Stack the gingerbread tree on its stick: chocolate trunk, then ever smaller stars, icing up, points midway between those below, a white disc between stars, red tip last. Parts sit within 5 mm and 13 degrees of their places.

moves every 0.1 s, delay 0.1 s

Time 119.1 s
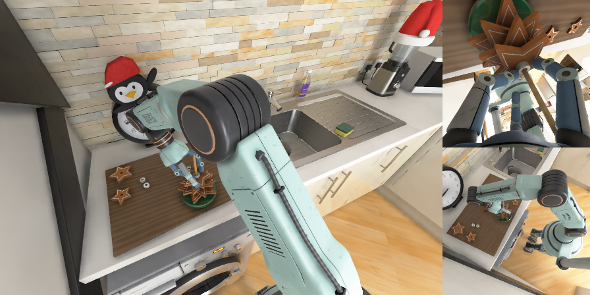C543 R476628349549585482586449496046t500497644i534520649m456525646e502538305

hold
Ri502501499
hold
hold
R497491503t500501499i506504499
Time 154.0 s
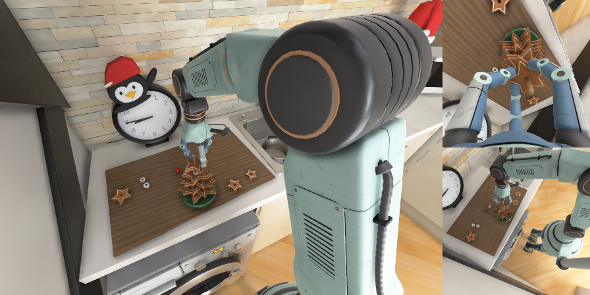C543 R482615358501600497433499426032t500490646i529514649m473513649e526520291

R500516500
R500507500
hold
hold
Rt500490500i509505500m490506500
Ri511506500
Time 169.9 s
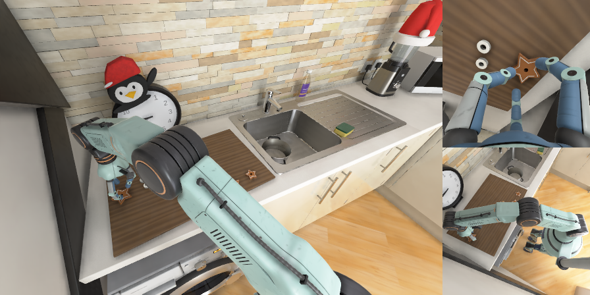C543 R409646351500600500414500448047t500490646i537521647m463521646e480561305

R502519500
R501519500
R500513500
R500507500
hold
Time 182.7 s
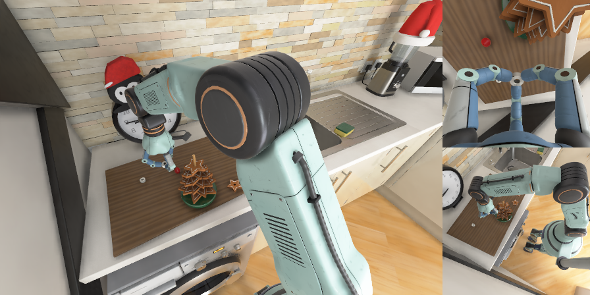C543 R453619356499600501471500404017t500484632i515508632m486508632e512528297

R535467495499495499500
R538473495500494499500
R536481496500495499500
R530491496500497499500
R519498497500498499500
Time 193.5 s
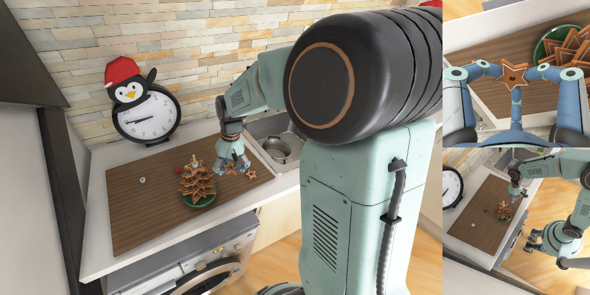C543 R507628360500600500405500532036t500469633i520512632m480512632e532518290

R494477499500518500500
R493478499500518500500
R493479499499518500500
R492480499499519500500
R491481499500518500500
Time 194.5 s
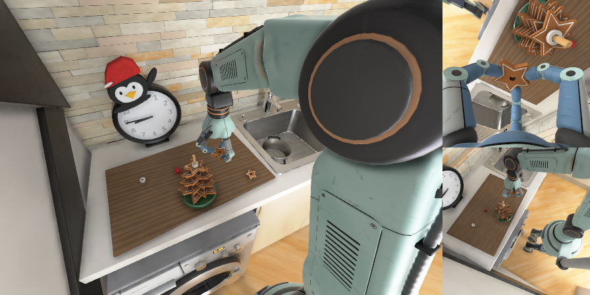C543 R497606358500600500448500585036t500469633i520512632m479512632e533516283

R485491497499518500500
R483492497500518500500
R483494497500518500500
R482495497500518500500
R480496497500518500500
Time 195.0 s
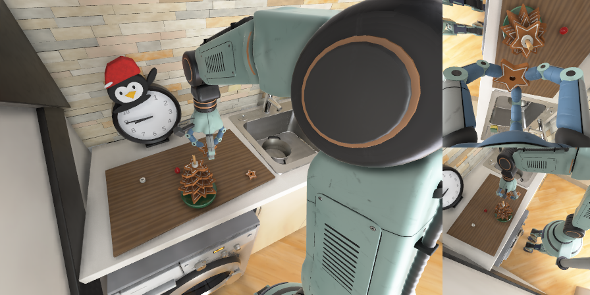C543 R489601357500600500480500598036t500469633i520512632m479512632e532516283

R480497497500517500500
R480499497499517500500
R484500498500513500500
R493501499500506500500
hold
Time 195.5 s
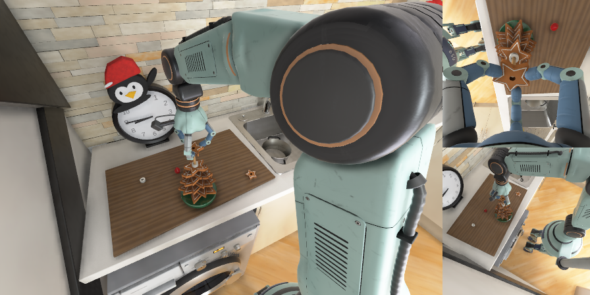C543 R479600355500600500511500599036t500469633i520512632m479512632e528517285

hold
hold
R501507500500501500500
R501513500500502500500
R501512500500502500500
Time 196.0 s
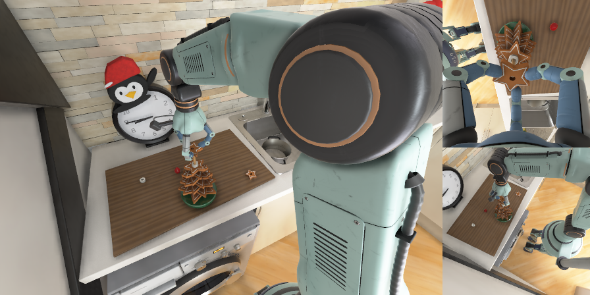C543 R479602355500600500513500599036t500469633i520512632m479512632e527518286

R501508500
R500508500
R500510500
R500515500
R500519500
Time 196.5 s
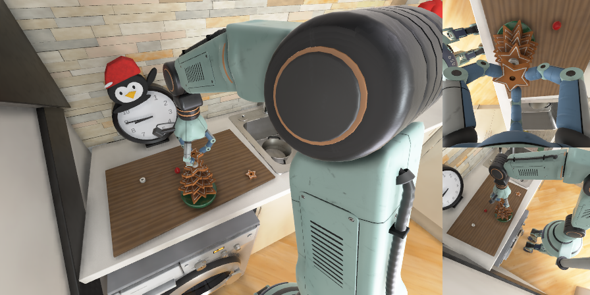C543 R479607355500600500514500599036t500469633i520512632m479512632e527518287

R500518500
R500513500
R500507500
hold
hold
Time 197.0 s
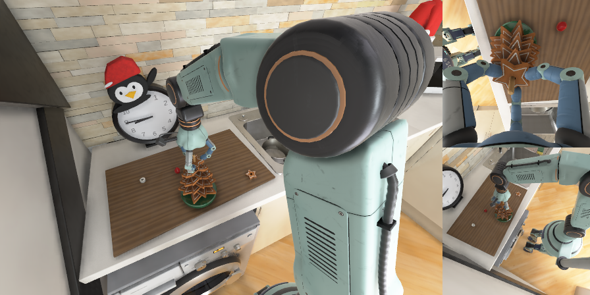C543 R479614355500600500514500599036t500469633i520512632m479512632e526519289

Rt500505498i500497499m501497499
Rt500502500i500499500m500499500
Rt500499501i501501500m499501500
Rt500497504i503502500m497502500
Rt500492508i505503500m495503500
Rt500489510i512506507m488506507
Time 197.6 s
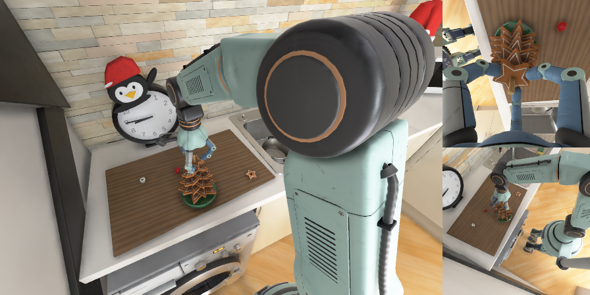C543 R479614355500600500514500599040t500467636i521513632m478513632e526519289

Rt500496504i510505507m491505507
Rt500502497m493503505
Rt500503496m498501501
Rt500502497
Rt500501499
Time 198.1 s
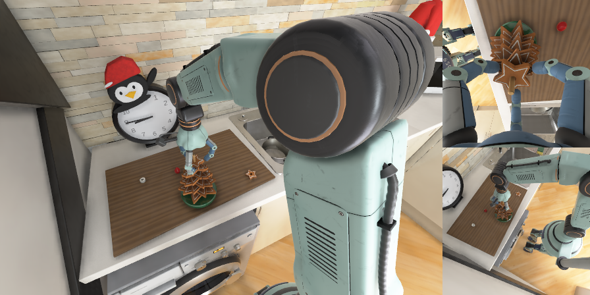C543 R479614355500600500514500599057t500462639i531518639m468518638e526519289

Rt500502498
R500498500t500501500
R500488500t500499500
R500477500t500499501
R500472500
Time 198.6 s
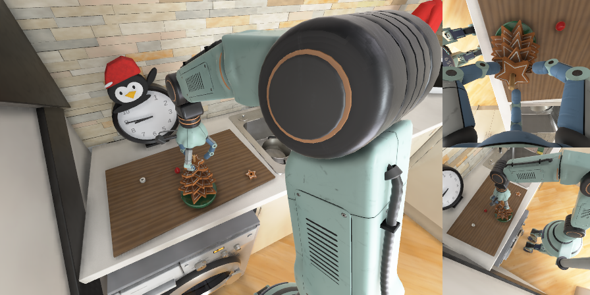C543 R479609355500600500514500599057t500463638i532518639m468518638e527518287

R500474500
R500484500
R500495500
hold
hold
R489502502500497500500t500509495i490494494m510494494
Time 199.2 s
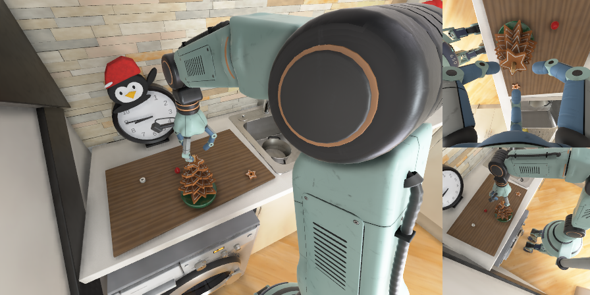C543 R479602355500600500514500599057t500463639i532518639m468518638e528517286

R476504505500494500500t500512494
R464509508500490500500m510495495
R456513510500487500500i496498498
R452518510500486501500t500502499
R453522509500486501500t500497502i498499499m502499499
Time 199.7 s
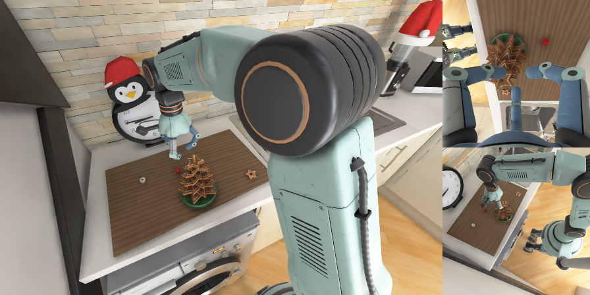C543 R462606358501600500498500600034t500475633i522513633m479513633e516525295

R455527509500485501500t500497501i491495495m508495495
R458532509501485501500t500501500i500499500m500499500
R461537508501485501500t500503499
R465538507500486501500
R466541507500486501500
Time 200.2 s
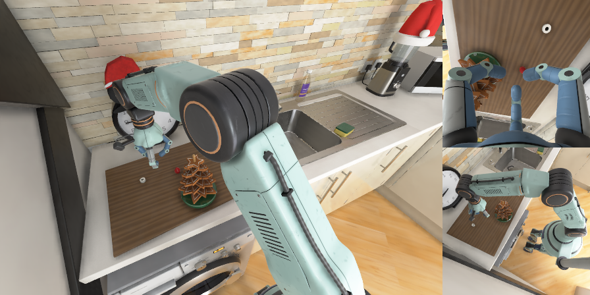C543 R439623362500600500470500596030t500475633i520511632m481511632e499541306

R467542507500486501500
R468541506501486501500i500501500
R468540506501487501500
R474532506500489500500
R482523504500492500500
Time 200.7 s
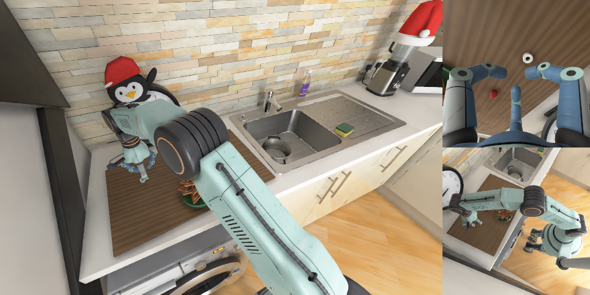C543 R421645366500600500448501585031t500476633i521512633m480511632e485561312

R491512502
R497503501501499501500
hold
R501500500
hold
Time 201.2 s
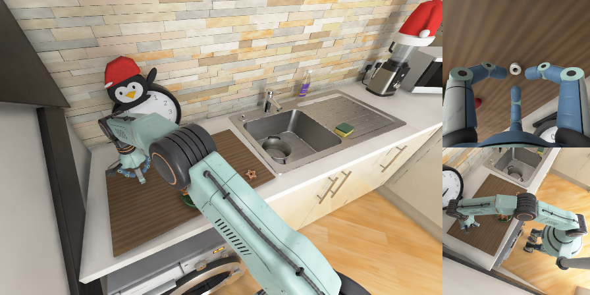C543 R418649366500600500443500582031t500476633i521512633m480511632e483565313

hold
R500509500
R500519501
R500520501
R501515500
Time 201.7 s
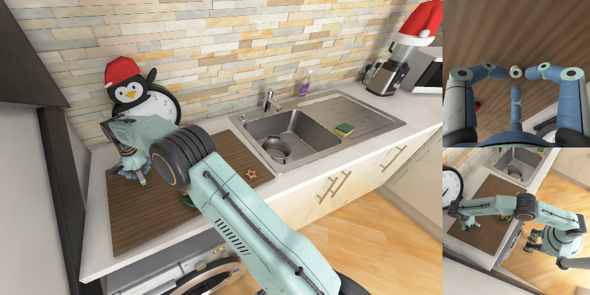C543 R418655367500600500443500582031t500476633i521512633m480511632e483567314

R501507500
R500502500
hold
hold
Rt500505500i496497500m504498500
hold
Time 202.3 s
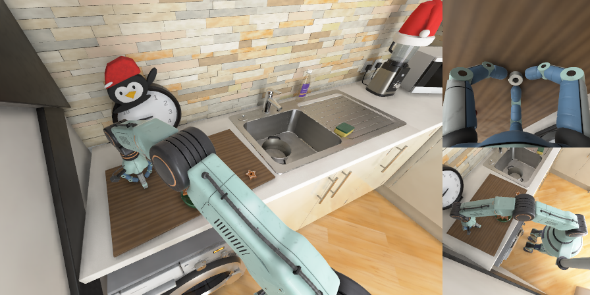C543 R418657367500600500443500582030t500476633i520512633m480511632e482568314

Rt500505500i496497500m504498500
Rt500504500i496498500m504498500
Rt500504500i496498500m504498500
Ri496498500m504498500
Rt500499500i499500500m501500500
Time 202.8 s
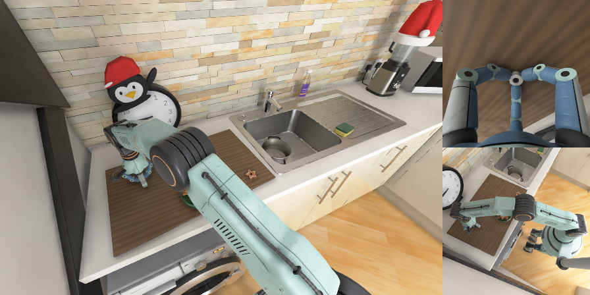C543 R418657367500600500443500582018t500483633i515509633m485509633e482568314

Rt500501498i497498498m503498498
Rt500502498i496498497m504498497
Rt500504498i495497497m504497497
hold
hold
hold
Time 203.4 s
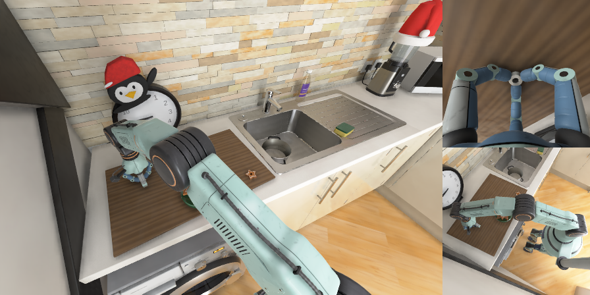C543 R418657367500600500443500582016t500483632i514508632m486508632e482568314

hold
R500499500
R500495500
R501490500
R504480499500502500500
R510472498500505500500
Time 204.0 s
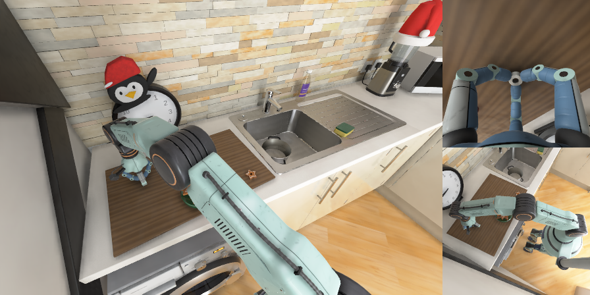C543 R419653366500600500444500583016t500483633i514508632m486508632e484565313

R520468495500511500500
R529468493499515500500
R534467492499517500500
R535468492500518499500
R534468492500518499500
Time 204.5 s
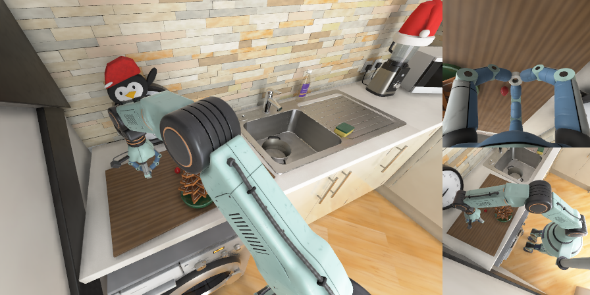C543 R432637364499600500465500594016t500483633i514508632m486508632e493549309

R533468492500518499500
R534468492499518499500
R533469492499517500500
R534468492500517500500
R533469492500517499500
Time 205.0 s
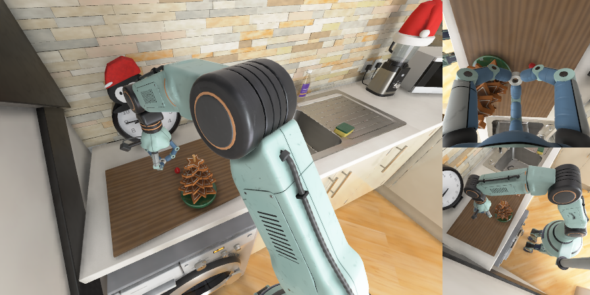C543 R450619360499600500498500600016t500483633i514508632m486508632e508532301

R533469492499517499500
R534470492499518499500
R535476492500518499500i497497498
R536483492500517499500
R532490492499514499500
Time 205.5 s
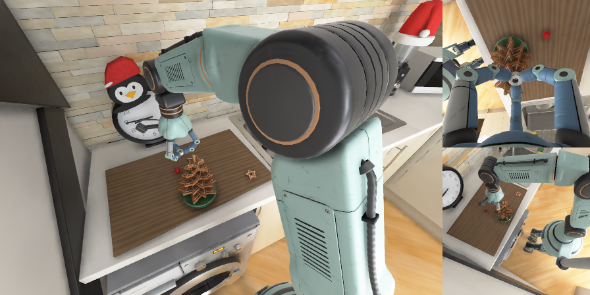C543 R471604355499600500534500594016t500483633i514508632m486508632e524519288

R524497494499510500500
R514500497500506500500
hold
R500501500500500499500
hold
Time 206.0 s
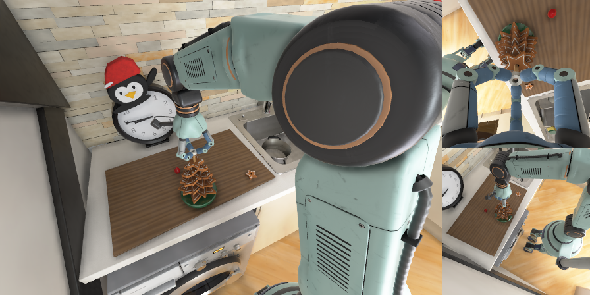C543 R478603353499600500543500590016t500483633i514508632m486508632e528517285

hold
R500501501
R500502501
R500504501
R500506500
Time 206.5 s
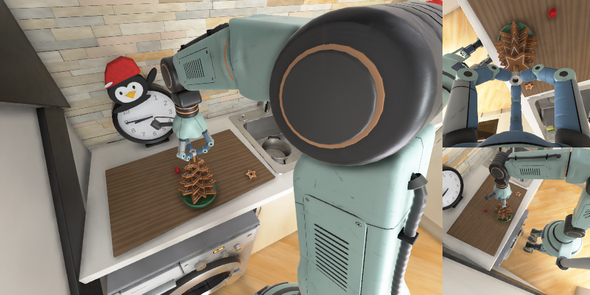C543 R478603354500600500543500590016t500483633i514508632m486508632e528517285

R500507500
R500507500
R500510500
R500514500
R500514500
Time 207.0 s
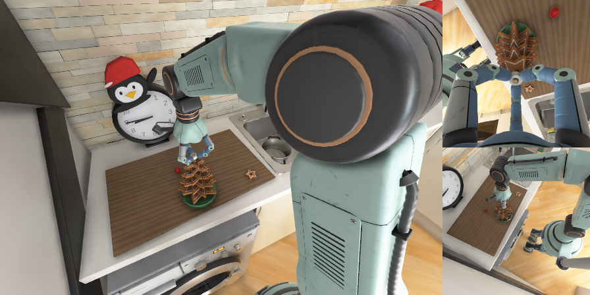C543 R478609353500600500543500590016t500483633i514508632m486508632e527518287

R500511500
R500506500
hold
hold
Rt500502499i498498499m503498499
R500501500t500501500i499499500m501499500
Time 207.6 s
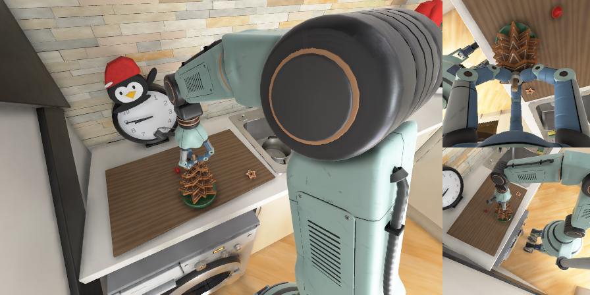C543 R478612354500600500543500590016t500483633i514508632m486508632e526518287

Rt500499500i501501500m499501500
Rt500497500i503502500m497502500
Rt500495500i504503500m495503500
Rt500484500i514508500m486508500
Rt500484500i514508500m489507500
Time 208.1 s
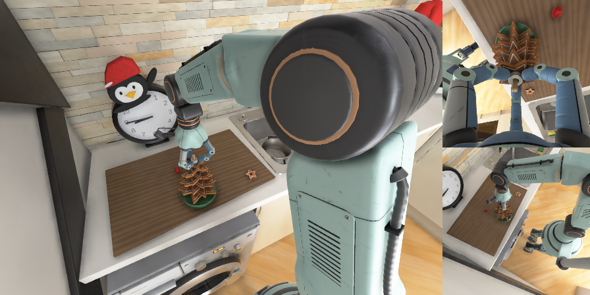C543 R478612354500600500543500590028t500477633i519511632m481511632e526518287

Rt500485500i514508500m491505500
Rt500491500i506504500m495503500
Rt500499500i500501500m498501500
Rt500504500i497499500
Rt500506500i497498500m501500500
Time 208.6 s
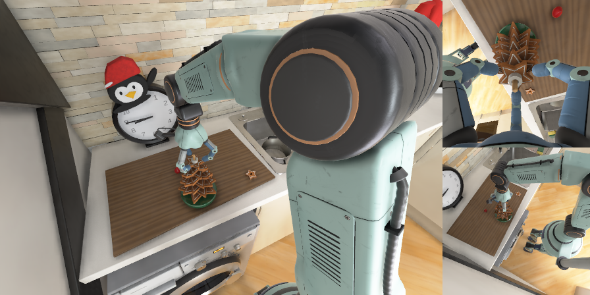C543 R478612354500600500543500590052t500464633i529517632m472516632e526518287

R500498500
R500490500
R500481500
R500477500
R500478500
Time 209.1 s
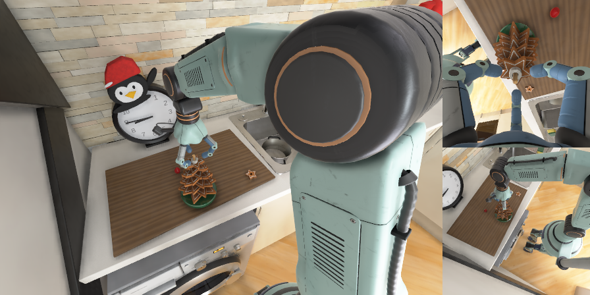C543 R478606354500600500543500590048t500468633i528516632m472516632e527517286

R500487500
R500495500
hold
hold
R509494504500496500500t500500501m500499500
R519490508500492500500t500502501i497498499m503498499
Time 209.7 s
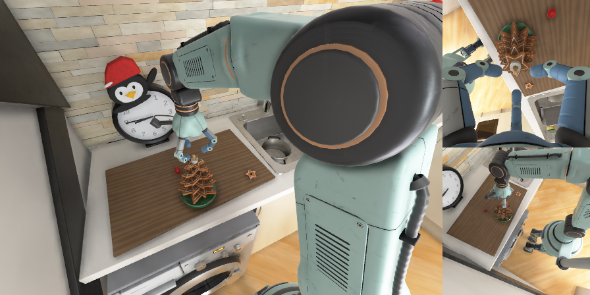C543 R479602354500600500542500591048t500468633i528516632m472516632e529517285

R531497512500488500500t500501499i499500500m500499500
R539510515500485500500t500501499i498499499m502499499
R538524516500485500500i501501501m499501501
R535535515500485500500
R533539514500485500500
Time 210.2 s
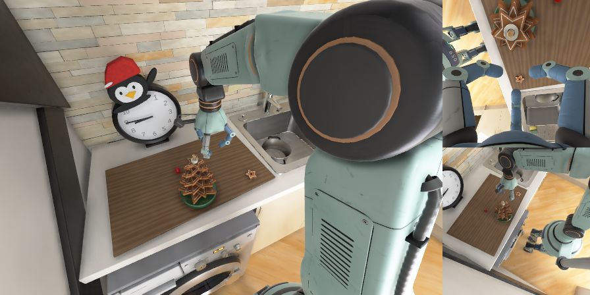C543 R497607361500600500519500598045t500469632i526515632m474515632e532517287

R533540513501486500500i501500500
R534541513501486500500
R534540513500486500500
R533540514500486499500
R533540514501486499500
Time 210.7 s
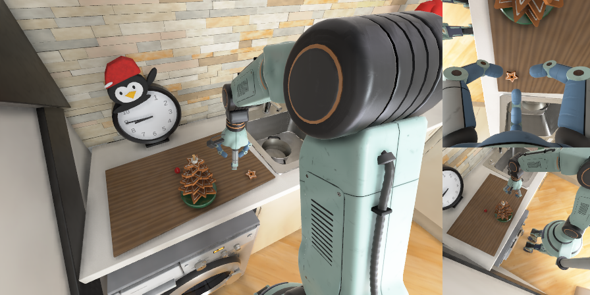C543 R513627368499600499494501600046t500469632i527516633m473516633e533520295

R533539513501486500500
R531537512501486500500
R526531510501489500500
R519522508500492500500
R510512504
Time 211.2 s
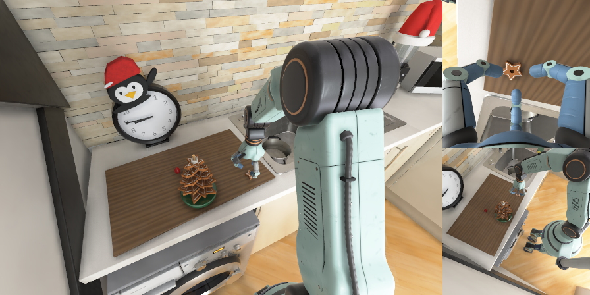C543 R531648375499600500469500595046t500469632i527516633m473516633e537528310

hold
R500500500501500499500
hold
hold
R499509501
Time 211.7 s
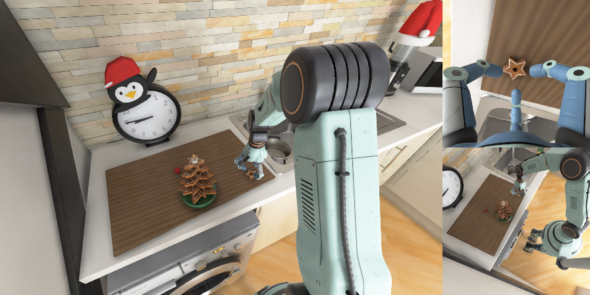C543 R533650376500600500466500594046t500469632i527516633m473516633e537529311

R498517501
R499518501
R500513500
R500507499
R500503499
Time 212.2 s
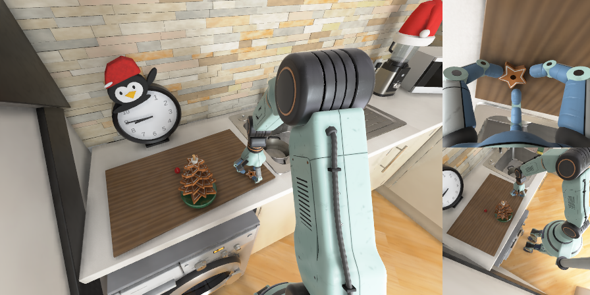C543 R532657376500600500466500594046t500469632i527516633m473516633e537532315

hold
hold
Rt500504500i496498500m504497500
hold
Rt500503500i496498500m504497500
Rt500505500i496498500m504497500
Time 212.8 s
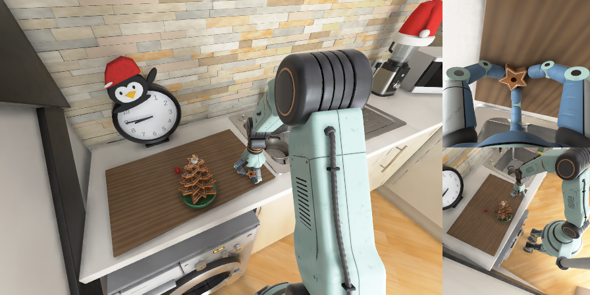C543 R532657376500600500466500594039t500472633i524514633m476514633e536532315

Rt500505500i496498500m504498500
Ri496497500m504498500
Rt500499499i499499499m501499499
Rt500501498i497498497m504498497
Rt500503497i495497496m505496496
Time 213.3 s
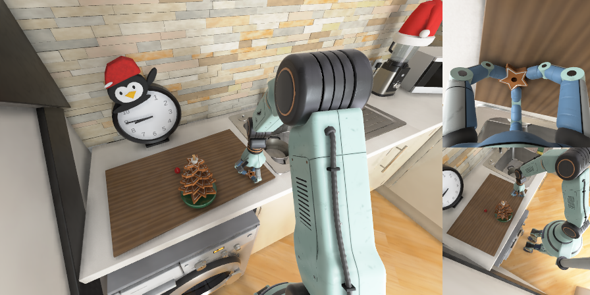C543 R532657376500600500466500594033t500474632i521512632m479512632e537532315

Rt500504498i496497498m504497498
Rt500505499
Rm502496499
Rt500505498
Rt500504498i498496499
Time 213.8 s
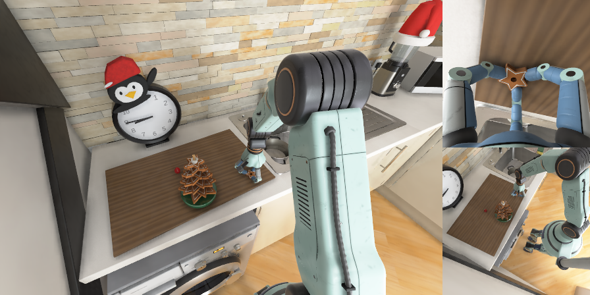C543 R532657376500600500466500594031t500475633i519512631m481512632e536532315

hold
hold
R500499500
R500495500
R499489500
